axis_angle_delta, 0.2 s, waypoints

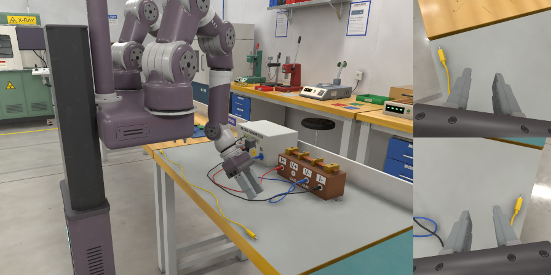R 311 -216 94, 27 -58 -77, -89 -46 3, 36. L 326 383 91, 29 58 -76, 87 -49 -4, 36. Base. Camera -217 -887 526, 45 84 -30, 88 -47 0

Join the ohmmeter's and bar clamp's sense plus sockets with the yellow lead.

right position: -4.3 -0.2 -1.1; rotation: 0.12 -0.07 -0.99 9.6
left position: -4.2 2.9 -1.0; rotation: -0.18 -0.10 0.98 10.0
base: 0.0 0.0 0.0
